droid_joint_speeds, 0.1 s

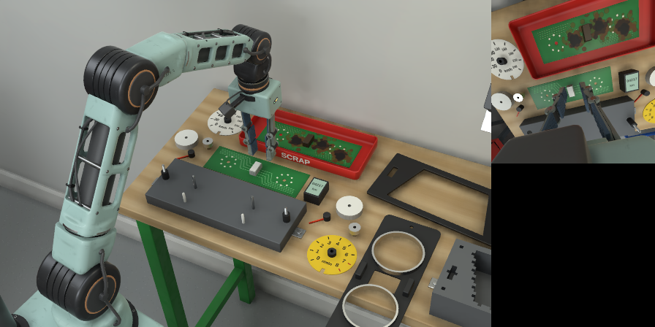R joints 0 28 0 90 0 61 -7, 556 -2 33, 0 -1 -100, 13 -99 1, 33. Torso joints 256. Base. Camera -358 -755 1163, 53 47 -70, 59 -80 -9

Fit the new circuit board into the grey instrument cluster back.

[-0.03, -0.08, 0.01, 0.25, 0.00, -0.18, 0.04, 0.76, 0.000, 0.000, 0.000, 0.00]
